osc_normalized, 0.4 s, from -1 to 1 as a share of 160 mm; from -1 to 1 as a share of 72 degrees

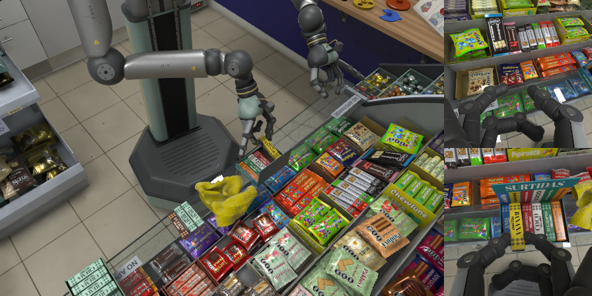R 479 60 71, 55 8 -83, 16 -99 1, 15, tips 0 -18 145, 23 104 128, 0 15 147, -23 -22 97. L 459 326 121, 78 -11 -61, -14 -99 0, 27, tips 0 23 145, 23 -104 128, 0 -21 147, -23 22 98. Base. Camera 935 -373 845, -51 32 -80, 51 86 2

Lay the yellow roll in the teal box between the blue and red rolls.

[0.028, 0.001, -0.033, -0.009, -0.007, -0.006, 0.99, 0.000, 0.000, 0.000, 0.000, 0.000, 0.000, 0.000, 0.000, 0.000, 0.000, 0.000, 0.000, 0.000, 0.000, 0.000, 0.000, 0.000, 0.000, 0.57, 0.000, 0.000, 0.000, 0.000, 0.000, 0.000, 0.000, 0.000, 0.000, 0.000, 0.000, 0.000, 0.000, 0.000, 0.000]
